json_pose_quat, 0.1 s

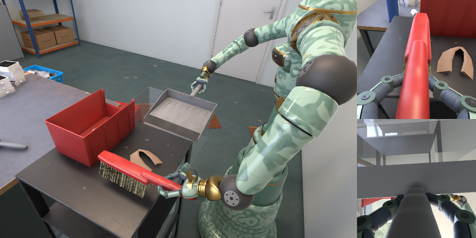R 388 1 260, 1 91 -42, -100 1 0, 15, tips 0 -14 94, 0 12 95. L 263 554 307, 92 1 -40, 1 -100 0, 15, tips 0 13 94, 0 -13 95. Camera 126 835 720, 31 -75 -58, -90 -42 8
{"right": {"position": [0.388, 0.001, 0.260], "rotation": [0.385, -0.593, 0.597, 0.378], "gripper": 0.015, "thumb": [0.000, -0.014, 0.094], "index": [0.000, 0.012, 0.095]}, "left": {"position": [0.263, 0.554, 0.307], "rotation": [0.002, -0.837, -0.004, -0.547], "gripper": 0.015, "thumb": [0.000, 0.013, 0.094], "index": [0.000, -0.013, 0.095]}}

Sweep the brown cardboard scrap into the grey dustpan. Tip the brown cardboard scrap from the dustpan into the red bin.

{"right": {"position": [0.388, 0.006, 0.252], "rotation": [0.386, -0.594, 0.593, 0.382], "gripper": 0.000, "thumb": [0.000, 0.018, 0.069], "index": [0.000, -0.028, 0.044]}, "left": {"position": [0.263, 0.554, 0.308], "rotation": [0.002, -0.835, -0.004, -0.550], "gripper": 0.000, "thumb": [0.000, -0.018, 0.072], "index": [0.000, 0.027, 0.039]}}
